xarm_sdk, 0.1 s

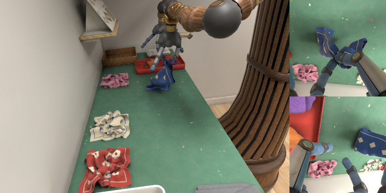R 544 -289 190, 17 30 -94, 46 82 35, 40, tips 0 -30 179, 146 0 157, 0 30 179, -146 0 157. L 542 20 221, 9 -9 -99, -71 70 -13, 0, tips 0 4 175, 146 0 157, 0 -15 175, -145 0 159. Base. Camera 706 1048 644, -1 -85 -52, -99 7 -10
right.set_servo_cartesian([544.0, -289.4, 190.0, 159.7, 0.0, 150.9])
right.set_gripper_position(175)
right.move_thumb(0.0, -30.2, 178.9)
right.move_index(145.8, -0.2, 157.2)
right.move_middle(-0.3, 29.7, 179.1)
right.move_ring(-146.0, -0.2, 157.2)
left.set_servo_cartesian([542.1, 19.6, 221.0, -172.7, 0.0, -134.5])
left.set_gripper_position(0)
left.move_thumb(0.0, 4.0, 174.9)
left.move_index(146.2, 0.0, 157.4)
left.move_middle(-0.1, -15.2, 175.3)
left.move_ring(-144.5, -0.1, 159.0)
base.move(0.0, 0.0, 0.0)

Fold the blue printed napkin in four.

right.set_servo_cartesian([544.1, -289.5, 189.9, 159.7, 0.0, 150.9])
right.move_thumb(0.0, -30.4, 178.7)
right.move_index(145.9, -0.2, 157.1)
right.move_middle(-0.3, 29.6, 179.1)
right.move_ring(-146.1, -0.3, 157.1)
left.set_servo_cartesian([538.0, 30.3, 241.4, -171.7, 0.2, -134.5])
left.move_thumb(0.0, 1.4, 173.4)
left.move_index(146.2, 0.0, 157.3)
left.move_middle(-0.1, -5.5, 169.4)
left.move_ring(-146.3, -0.1, 157.2)
base.move(0.0, 0.1, 0.0)
